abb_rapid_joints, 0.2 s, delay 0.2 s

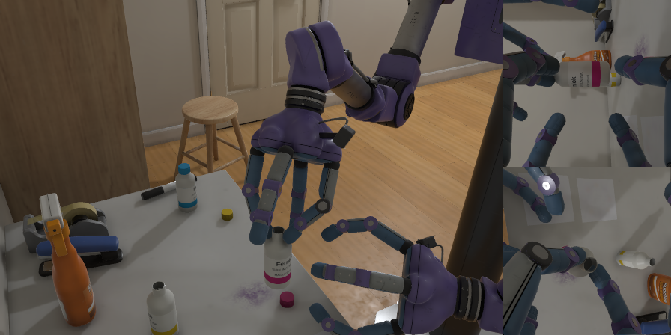R joints 38 -2 87 43 -111 112, 790 -198 170, 56 16 -81, 28 -96 1, 13, tips 0 -16 178, 116 0 177, 0 17 179, -121 0 175. L joints 37 -11 46 103 -74 -30, 765 -125 105, 34 -94 -3, -67 -22 -71, 92, tips 0 56 179, 55 0 179, 0 -56 179, -56 0 179. Camera 1252 100 623, -68 -51 -53, -60 80 -1
T_ROB_R: MoveAbsJ [38.4,-2.3,86.8,42.7,-110.6,112.3], vmax, fine, tool0;
T_ROB_R: g_MoveTo 12.9;
T_ROB_R: Set_thumb [0.0,-15.9,178.5];
T_ROB_R: Set_index [115.7,-0.1,177.3];
T_ROB_R: Set_middle [0.0,16.6,178.9];
T_ROB_R: Set_ring [-120.7,0.1,175.0];
T_ROB_L: MoveAbsJ [37.2,-11.3,46.2,102.8,-73.6,-30.3], vmax, fine, tool0;
T_ROB_L: g_MoveTo 91.9;
T_ROB_L: Set_thumb [0.0,55.9,178.8];
T_ROB_L: Set_index [55.4,-0.1,178.9];
T_ROB_L: Set_middle [0.0,-55.7,179.2];
T_ROB_L: Set_ring [-56.0,-0.3,179.0];

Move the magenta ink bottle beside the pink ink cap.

T_ROB_R: MoveAbsJ [36.1,-8.4,90.5,40.1,-113.5,111.1], vmax, fine, tool0;
T_ROB_R: g_MoveTo 0.0;
T_ROB_R: Set_thumb [0.0,-2.8,170.4];
T_ROB_R: Set_index [115.5,-0.1,177.4];
T_ROB_R: Set_middle [0.0,-4.5,166.1];
T_ROB_R: Set_ring [-116.5,0.1,176.5];
T_ROB_L: MoveAbsJ [37.2,-11.3,46.3,102.7,-73.6,-30.3], vmax, fine, tool0;
T_ROB_L: g_MoveTo 92.3;
T_ROB_L: Set_thumb [0.0,56.5,179.0];
T_ROB_L: Set_index [56.0,-0.3,178.4];
T_ROB_L: Set_middle [-0.1,-55.5,179.3];
T_ROB_L: Set_ring [-56.4,-0.1,178.7];
